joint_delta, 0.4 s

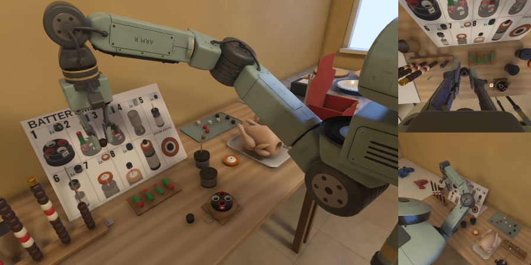R joints 9 119 -76 81 -69 106 -97, 656 312 246, 10 -1 -99, -8 -100 0, 18. Torso joints 578. Base. Camera 153 421 510, 67 -55 -50, -65 -75 -5

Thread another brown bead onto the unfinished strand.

R353519461374478521464497 B500500500
